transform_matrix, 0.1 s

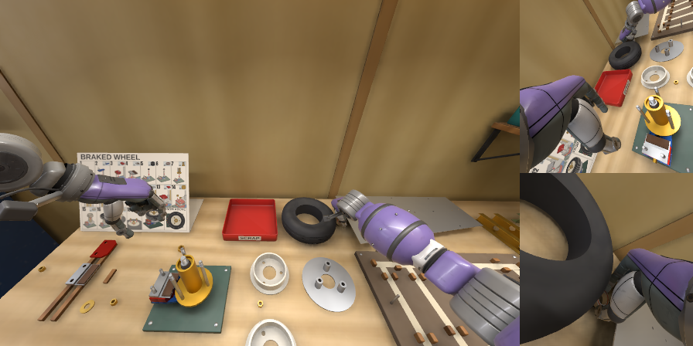R 647 -313 840, 4 -34 -94, 100 1 4, 16, tips 15 23 124, 15 63 125, 6 44 63, -10 43 56. L 419 263 1067, 0 0 -100, -71 71 0, 32, tips 15 -14 124, 16 -79 125, 7 -43 74, -10 -40 66. Base. Head 1 33. Camera 160 2 1374, 84 2 -54, 2 -100 0
right matrix: 0.002 0.999 0.038 0.647 0.939 0.011 -0.343 -0.313 -0.343 0.037 -0.939 0.840; gripper: 0.016; thumb: 0.015 0.023 0.124; index: 0.015 0.063 0.125; middle: 0.006 0.044 0.063; ring: -0.010 0.043 0.056
left matrix: -0.708 -0.707 -0.001 0.419 -0.707 0.708 -0.005 0.263 0.005 -0.002 -1.000 1.067; gripper: 0.032; thumb: 0.015 -0.014 0.124; index: 0.016 -0.079 0.125; middle: 0.007 -0.043 0.074; ring: -0.010 -0.040 0.066
base: 0.000 0.000 0.000
head: 0.020 0.573

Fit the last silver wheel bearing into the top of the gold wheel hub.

right matrix: 0.003 0.999 0.039 0.647 0.939 0.011 -0.343 -0.308 -0.343 0.038 -0.939 0.856; gripper: 0.001; thumb: 0.016 0.030 0.123; index: 0.016 0.057 0.124; middle: 0.006 0.045 0.063; ring: -0.010 0.043 0.057
left matrix: -0.708 -0.707 -0.001 0.418 -0.707 0.708 -0.005 0.263 0.004 -0.003 -1.000 1.068; ring: -0.010 -0.040 0.065
head: 0.022 0.570
